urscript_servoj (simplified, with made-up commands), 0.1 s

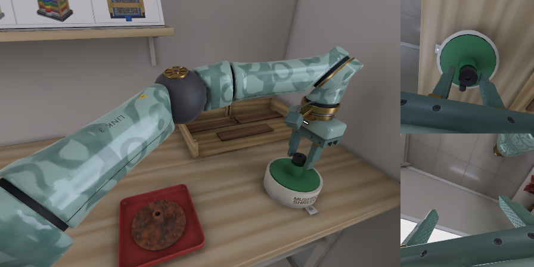R joints 125 15 64 106 18 127 6, 207 -580 1108, 0 0 -100, 0 100 0, 110. L joints 113 9 -94 57 -118 114 157, 622 72 987, 1 0 -100, 54 84 0, 44. Torso joints 240. Base. Head 37 33. Camera 181 53 1294, 67 50 -54, 60 -80 0
right: servoj([2.1879, 0.2559, 1.1114, 1.8541, 0.3059, 2.2120, 0.1067])
right: rq_move(0)
left: servoj([1.9670, 0.1628, -1.6429, 0.9863, -2.0567, 1.9927, 2.7336])
left: rq_move(154)
set_torso([0.240])
set_base([0.000, 0.000, 0.0000])
set_head([0.6392, 0.5723])

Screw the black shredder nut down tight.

left: servoj([1.9672, 0.1639, -1.6437, 0.9868, -2.0562, 1.9929, 2.7329])
left: rq_move(246)
set_base([0.000, 0.000, 0.0001])
